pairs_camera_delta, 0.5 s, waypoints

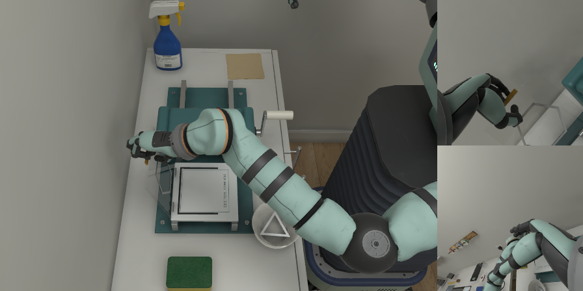R 165 -229 573, -10 89 -45, -97 1 24, 81, tips 13 -10 103, 18 89 104, 3 90 105. L -143 26 767, -32 50 80, 94 29 20, 12, tips 14 -22 91, 14 -57 92, 6 -37 62. Camera 840, 2 -56 -83

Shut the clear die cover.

R: position x=+0 y=+0 z=+0 rotation rx=+0.0 ry=-0.1 rz=+0.0 | L: position x=+56 y=-4 z=-6 rotation rx=+0.4 ry=-0.8 rz=+2.2 grip=+1 thumb thumb_x=+0 thumb_y=+0 thumb_z=+0 index index_x=+0 index_y=+1 index_z=+0 middle middle_x=+0 middle_y=+0 middle_z=+0
